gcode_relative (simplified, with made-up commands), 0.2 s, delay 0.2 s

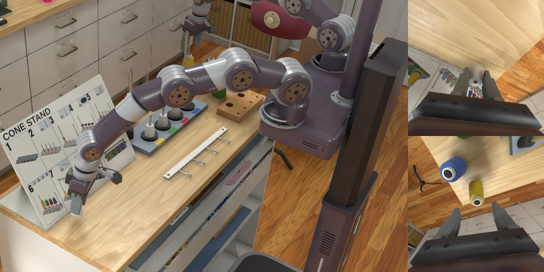R 650 -297 133, 18 -4 -98, 18 98 -1, 70. L 469 584 38, 17 7 -98, -34 94 1, 31. Base. Camera -371 1495 1188, 37 -72 -59, -85 -51 9

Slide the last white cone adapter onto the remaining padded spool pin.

T1 G91 G1 X0.0 Y-0.4 Z-0.1
T2 G91 G1 X4.7 Y-46.4 Z17.3 A0.0 B0.1 C-3.4 S27.3
